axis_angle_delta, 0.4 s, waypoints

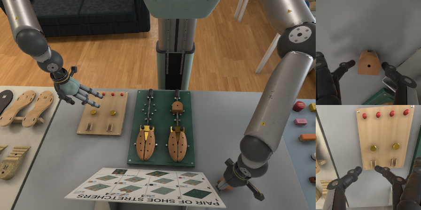R 372 -433 136, 0 0 -100, -1 100 0, 30, tips 0 -25 145, 23 103 129, 0 23 147, -23 98 133. L 645 204 20, 0 0 -100, 56 -83 0, 64, tips 0 42 145, 23 -102 130, 0 -40 146, -23 -103 129. Base. Camera 814 -42 775, -57 -5 -82, -5 100 -2

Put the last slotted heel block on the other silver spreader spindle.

right position: 0.0 0.0 0.0; rotation: 0.58 0.75 -0.33 0.4; gripper: 3.0; thumb: 0.0 0.1 0.0; index: 0.0 0.0 0.0; middle: 0.0 0.0 0.0; ring: 0.0 0.4 -0.4
left gripper: 4.9; thumb: 0.0 -0.8 0.0; index: 0.0 -0.1 -0.1; middle: 0.0 0.8 0.0; ring: 0.0 0.0 0.0
base: 0.0 -0.1 0.0
